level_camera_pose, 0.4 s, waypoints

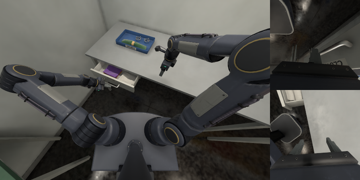R 202 505 415, 0 100 9, 50 -8 86, 80. L -236 726 405, 61 77 19, -10 -17 98, 0. Base. Head 0 63. Camera 1487, 0 89 45, 100 0 0
R551626354500600509550492586080 L441682351561577519490483598000 B500500500 E500500

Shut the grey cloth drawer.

L448681366561576520490482598000
